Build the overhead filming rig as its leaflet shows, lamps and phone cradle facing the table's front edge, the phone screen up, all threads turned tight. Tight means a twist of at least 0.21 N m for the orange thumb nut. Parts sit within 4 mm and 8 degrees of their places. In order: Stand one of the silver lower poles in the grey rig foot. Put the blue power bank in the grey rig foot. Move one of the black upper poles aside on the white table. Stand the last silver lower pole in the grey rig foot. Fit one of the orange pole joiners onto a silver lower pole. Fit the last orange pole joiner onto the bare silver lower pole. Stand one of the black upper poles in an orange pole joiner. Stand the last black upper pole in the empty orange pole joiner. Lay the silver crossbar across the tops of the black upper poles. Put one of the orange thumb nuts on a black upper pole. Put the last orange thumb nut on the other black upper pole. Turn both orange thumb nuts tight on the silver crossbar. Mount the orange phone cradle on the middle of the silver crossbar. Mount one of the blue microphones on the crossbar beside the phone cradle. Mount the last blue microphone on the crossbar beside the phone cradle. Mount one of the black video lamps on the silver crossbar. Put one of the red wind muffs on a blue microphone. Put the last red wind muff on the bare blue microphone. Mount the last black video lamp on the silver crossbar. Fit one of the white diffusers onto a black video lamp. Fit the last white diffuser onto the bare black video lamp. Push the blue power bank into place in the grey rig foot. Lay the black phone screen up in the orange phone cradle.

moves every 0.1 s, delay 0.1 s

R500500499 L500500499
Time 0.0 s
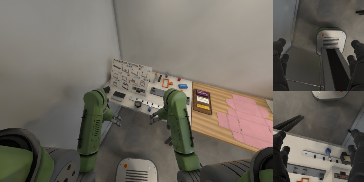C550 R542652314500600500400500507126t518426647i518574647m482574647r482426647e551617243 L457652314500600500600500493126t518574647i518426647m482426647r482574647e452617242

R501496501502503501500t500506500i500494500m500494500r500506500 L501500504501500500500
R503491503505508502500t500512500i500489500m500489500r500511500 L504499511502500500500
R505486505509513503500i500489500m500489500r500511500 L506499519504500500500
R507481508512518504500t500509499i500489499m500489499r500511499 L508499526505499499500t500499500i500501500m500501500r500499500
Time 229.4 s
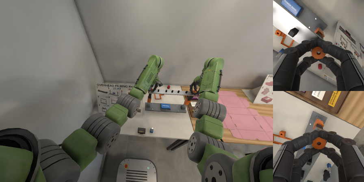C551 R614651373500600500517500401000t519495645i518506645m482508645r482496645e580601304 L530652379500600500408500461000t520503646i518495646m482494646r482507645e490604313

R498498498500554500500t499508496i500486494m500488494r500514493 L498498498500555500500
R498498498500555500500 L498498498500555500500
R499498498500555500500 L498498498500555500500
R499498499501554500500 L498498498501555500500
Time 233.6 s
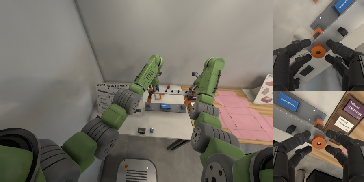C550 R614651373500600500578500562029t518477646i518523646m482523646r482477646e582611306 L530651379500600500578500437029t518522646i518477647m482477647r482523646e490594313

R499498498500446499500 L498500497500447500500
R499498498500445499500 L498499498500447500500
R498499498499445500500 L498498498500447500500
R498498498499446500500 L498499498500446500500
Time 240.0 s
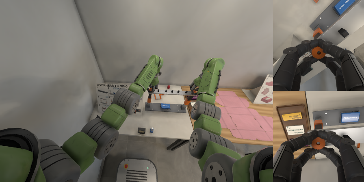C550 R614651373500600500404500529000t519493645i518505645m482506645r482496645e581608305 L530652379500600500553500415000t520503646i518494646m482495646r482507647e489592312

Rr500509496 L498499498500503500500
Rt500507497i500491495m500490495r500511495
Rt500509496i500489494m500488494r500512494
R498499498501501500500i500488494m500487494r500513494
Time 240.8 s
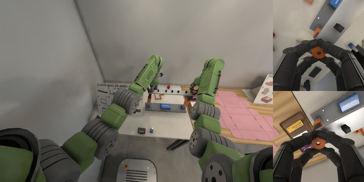C550 R614651373500600500419500559000t519493645i518504644m482506645r482498645e581609306 L530652379500600500548500412000t520504646i518494646m482495646r482508646e489592312

R498498498500535500500 Lt499517501i500485501m500483501r500514501
R498498498500515500500i500492496m500484493r500509495 Li500491501m500490501r500508501
Ri500492495m500485493r500509494 Lt500502500i500498500m500496500r500503500
Lt500498500m500501500
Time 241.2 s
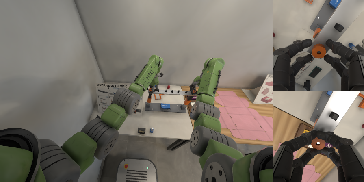C550 R614651373500600500458500591000t519492646i518502644m482508645r482500644e581610306 L530652379500600500548500412029t519524646i518478647m482478647r482521647e489592312

R498498498501502500500 Lt500497500r500499500
R498498498501517500500 Li500501500
R498498498500537500500
R498498498500548500500r500509495
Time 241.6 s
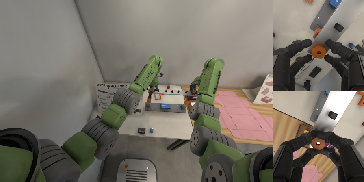C550 R614652373500600500474500597000t519491646i518502644m482508645r482500644e581611306 L530652379500600500548500412025t519521646i518479646m482479646r482521647e489592312

R498498498500549500500
R498497498500535500500
Ri500492496
hold
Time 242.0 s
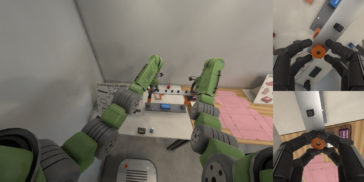C550 R614652373500600500529500596000t519491646i518501643m482509646r482502643e581611306 L530652379500600500548500412025t519521646i518479646m482479646r482521647e489592312

R498498498500502499500
hold
hold
R498498497500525500500
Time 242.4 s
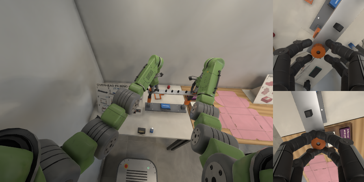C550 R614652373500600500529500596000t519491646i518501643m482509646r482501643e581611306 L530652379500600500548500412025t519521646i518479646m482479646r482521647e489592312

R498498498500544500500
R498497498500534499500
R498497498500515499500
hold
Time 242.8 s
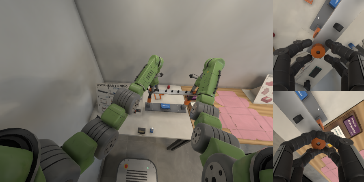C550 R614652373500600500564500577000t519491646i518501643m482509646r482502643e581612306 L530652379500600500548500412025t519521646i518479646m482479646r482521647e489592312

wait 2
Rt500506496i500498498m500489495r500501498
Rt500496499i500510502m500501499r500488502
Rt500490500i500518503m500510500r500479503
Rt499490501i500521504m500512501r500476504
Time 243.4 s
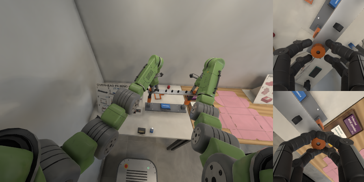C550 R614652373500600500564500577000t519488645i518501642m482510645r482501642e581612306 L530652379500600500548500412025t519521646i518479646m482479646r482521647e489592312

Rt499491502i500525505m500513502r500472505 L498499498
R497496497t499491502i500529506m500513502r500469506
Rt500490503i500533507m500512503r500465507
Rt500489503i500537507m500512503r500462507
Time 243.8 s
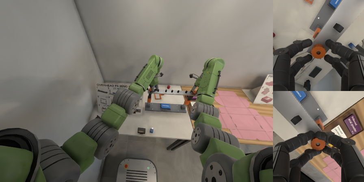C551 R614652373500600500564500577002t518484645i518502641m482517644r482498641e581612306 L530652379500600500548500412025t519521646i518479646m482479646r482521647e489592312

Ri500539507m500511504r500459507
Rt500490504i500543507r500455507
Ri500547506m500503501r500451506 Lm500501500
Rt500490504i500550506m500495499r500449505
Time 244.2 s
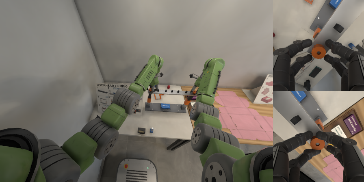C551 R614652373500600500564500577006t518482645i518503641m482527648r482496641e581612306 L530652379500600500548500412025t519521646i518479646m482479646r482521647e489592312

Rt501500500i500507500m500493498r500490500
Rt500505498i500482499r500519499
Rt500506498i500475499r500527500
Rt500504499i500482499r500520499
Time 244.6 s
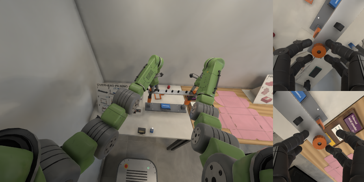C550 R614651373500600500566500575041t519476647i518534648m482522646r482465647e582612306 L530652379500600500548500412025t519521646i518479646m482480646r482521647e490592313

R500499498m500499500
Rt500501500
hold
Ri500499500
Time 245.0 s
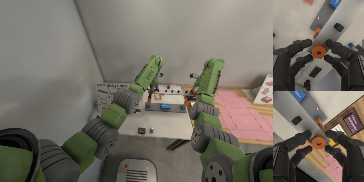C550 R614651373500600500567500575026t519479647i518521647m482520646r482479647e582611306 L530652379500600500548500412025t519521646i518479646m482480646r482521647e490592312

hold
hold
R498491498 L498491498500499500500
R497483498500498500500t500498500i500502500m500502500r500499500 L498483498501497499500t500503500i500497500m500496500r500503500
R492478498500492500500 L495479496502492499500t500509500i500491500m500491500r500509500
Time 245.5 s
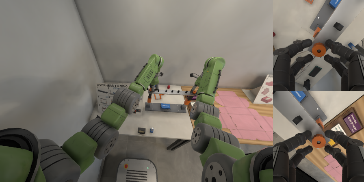C551 R614649373500600500566500575025t519479647i518521647m482520646r482479647e582611306 L530649379500600500549500413025t519521646i518479646m482480646r482521647e490591312

R487479498500485500500 L491480494502485499500t500509500i500490500m500490500r500510500
R480483499500476500500r500499500 L488483492503476498500t500507500
R474490499500468500500 L486488492504469497500
R472493500500465500500 L484491491504466496500r500501500
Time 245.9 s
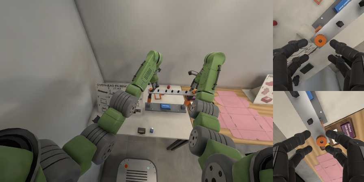C550 R607642374500600500537499593029t519477647i518523647m482522646r482478647e578608307 L526642377503600506575502434044t519530646i518470646m482470647r482530647e486595308

R471493500500464500500 L484492491505465496500
R471494500499464500500 L485493491504465496500
R472494500499464500500 L485493491504465496500
R472494501500463500500 L485492491504465495500
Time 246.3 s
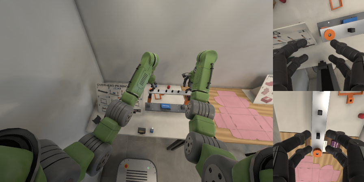C550 R595640375500600500483500599029t519477647i518523647m482522646r482478647e572605306 L520638374504599515598499481045t519531646i518469646m482470647r482531647e481603301

R472494500500463500500 L485493491504465494500
R471494500500464500500 L485493491504465493500
R471494501500464500500 L485493491504465492500
R472495501500464500500 L485492491504465491500
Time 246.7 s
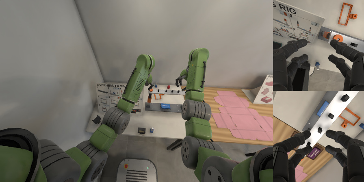C550 R583638376500600500434500575029t519477647i518523647m482522646r482478647e566602305 L514635371504597524594488533045t519531646i518469646m482470647r482531647e477610296

R472496500500464500500 L485493491504466491500
R471497500500464500500 L485493492504466490500
R472499501499464500500 L485493492504466489500
R472501501499464500500 L485493491503467488500
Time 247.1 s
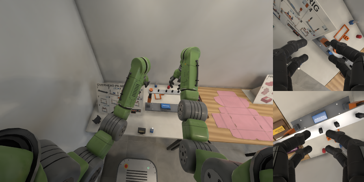C550 R572637377500600500405500530029t519477647i518523647m482522646r482478647e560600304 L508632368505594533562471573045t519531646i518469646m482470647r482531647e474616291

R472502501500464500500 L485493491503467488500
R472503501500464500500 L485493492503467487500
R473504500500463500500 L485493491504467486500
R473505500500463500500 L485492491504467486500
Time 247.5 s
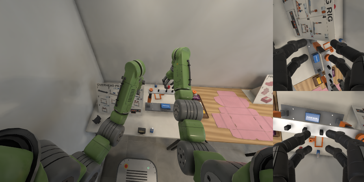C550 R560639378500600500403500476029t519477647i518523647m482522646r482478647e555599304 L502629365506591541513459590045t519531646i518469646m482470647r482531647e471622287

R472505500500464500500 L486493491503468485500
R472505501500464500500 L486493491503468484500e493507491
R473505501500464500500 L485493492503468483500e492507490
R473505501500464500500 L485493492504469483500
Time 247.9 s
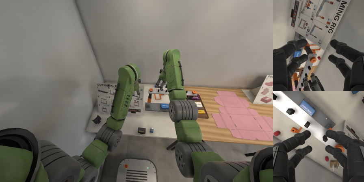C550 R548642378501600500430500429029t519477647i518523647m482522646r482478647e549598304 L496626362506587548461458582045t519531646i518469646m482470647r482531647e468626282

R473505501500464500500e489486499 L486493491503469482500e497508497
R473505501500464501500e489485499 L486492491503470481500
R473505500501465501500e489496501 L486493491504470480500e493509491
R477505500500469500500 L486494492504470480500
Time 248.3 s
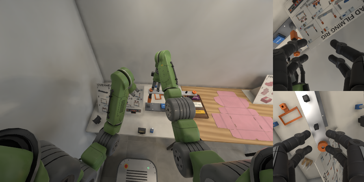C550 R536644379500600500477500403029t519477647i518523647m482522646r482478647e544594303 L489623359507583556419472551045t519531646i518469646m482470647r482531647e465631279

R482502500501475500500e492502504 L486492492503471479500e497503496
R487502499500483500500 L486493491503472479500
R493502499500490500500 L486493491503472478500
R497500500 L486493491503472477500
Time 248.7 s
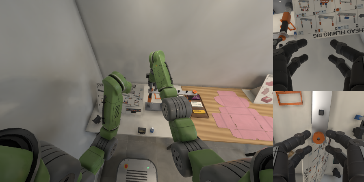C550 R531645380501600500505500400029t519477647i518523647m482522646r482478647e542593304 L483619356507577563401500511045t519531646i518469646m482470647r482531647e463634276

L486493492503473477500e494507492
L486493492503474476500
L486493491503474475500
R500499498 L486493491503474475500
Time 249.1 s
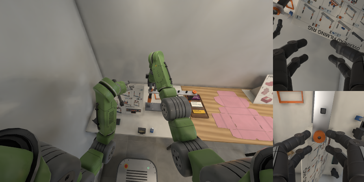C550 R530645380501600500505500400029t519477647i518523647m482522646r482478647e541594304 L477617353508572569411536473045t519531646i518469646m482470647r482531647e460639273

R500499498500499500500 L486493491503475475500
L487493492503476474500e494506491
L487493492503476473500e492504486
L486493491503476472500e492503484
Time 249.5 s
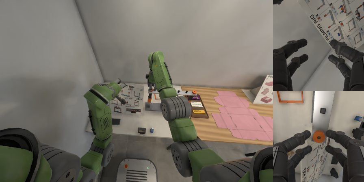C550 R530646380501600500506500400029t519477647i518523647m482522646r482478647e542594304 L471614350508565575446567448045t519531646i518469646m482470647r482531647e457642269

L486493490503477472500e493503484
L486492491503478472500e493503485
L486493492503479472500e494503483
L486493492504479471500e494503481
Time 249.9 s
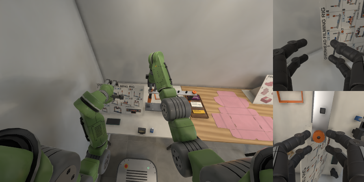C550 R530646380501600500506500400029t519477647i518523647m482522646r482478647e542594304 L466612347508559580490581442045t519531646i518469646m482470647r482531647e455643264

L487493492504479471500e495503482
L489494492503482474500e497502484
L491495494502486479500e498501488
L494496495502490486500e499501493
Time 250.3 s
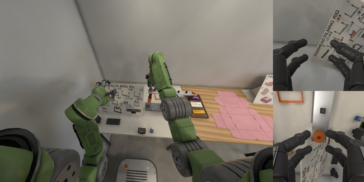C550 R530646380501600500506500400029t519477647i518523647m482522646r482478647e542594304 L460609344507552585542576450045t519531646i518469646m482470647r482531647e453644255

L497497497501494492500e500502498
L499499498500497496500
hold
hold
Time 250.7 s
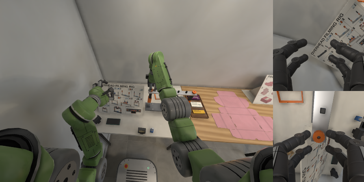C550 R530646380501600500506500400029t519477647i518523647m482522646r482478647e542594304 L459608344506551586551572454045t519531646i518469646m482470647r482531647e453644254

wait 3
R501499499 L502500499
hold
hold
R501500499 L501499499
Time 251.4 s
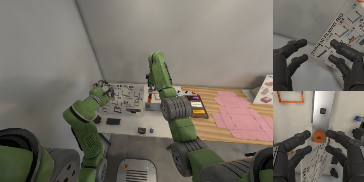C550 R531646380501600500506500400029t519477647i518523647m482522646r482478647e542594304 L459608344506551586551572453045t519531646i518469646m482470647r482531647e453644254

hold
hold
R500503498
R500509498
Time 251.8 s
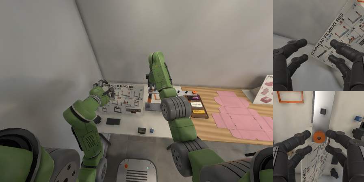C550 R531646380501600500506500400029t519477647i518523647m482522646r482478647e542595304 L459608344506551586551572453045t519531646i518469646m482470647r482531647e453644254

R501513498500500501500
R501513498
R501508498
hold
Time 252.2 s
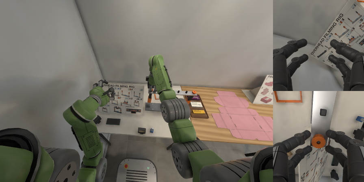C550 R531652380500600500506500400029t519477647i518523647m482522646r482478647e542598304 L459608344506551586551572453045t519531646i518469646m482470647r482531647e453644254

hold
Rt500502500i500498500m500499500r500502500
Rt500506500i500495500m500496500r500505500
hold
Rt500506500i500495500m500496500r500505500
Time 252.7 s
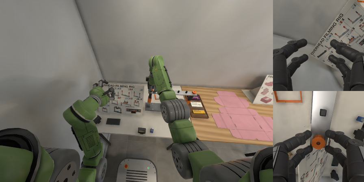C550 R531652380500600500506500400023t519481647i518520647m482521646r482480647e542598304 L459608344506551586551572453045t519531646i518469646m482470647r482531647e453644254

Rt500506500i500494500m500496500r500505500
Rt500505500i500494500m500496500r500505500
Rt500506500i500494500m500496500r500505500
Rt500506500i500494500m500496500r500505500
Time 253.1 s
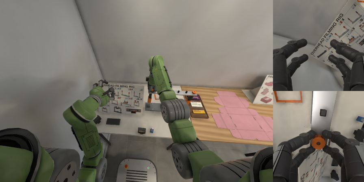C550 R531652380500600500506500400009t519488647i518513647m482516646r482486647e542598304 L459608344506551586551572453045t519531646i518469646m482470647r482531647e453644254

Rt500506500i500494500m500496500r500505500
Rt500506500i500494500m500496500r500505500
Ri500497500m500501500r500505500
Rt500504498i500494497m500495498r500506498
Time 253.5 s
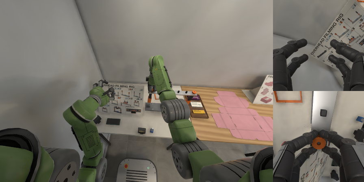C550 R531652380500600500506500400000t519493647i518509648m482513647r482489647e542598304 L459608344506551586551572453045t519531646i518469646m482470647r482531647e453644254

Rt500507495i500488493m500489495r500512494
R500500499t500511493i500482490m500482492r500516491
R500499499501502500500t500507496i500488494m500488495r500511494
R500499499501518500500t499507497i500487495m500489496r500511495
R500499498500538500500t499508496i500486493m500490495r500512494
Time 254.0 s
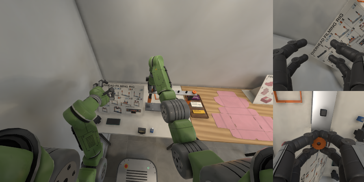C550 R531652380500600500505500400000t519496645i518507646m482509645r482493646e542598303 L459608344506551586551572453045t519531646i518469646m482470647r482531647e453644254

R500498498500549500500i500487494m500491496r500511495
R500498499500550501500t500506497i500491496m500493497r500508496
R500498499500535501500i500491496m500492497
R500498499500515500500t499508496i500490495m500490496r500508496
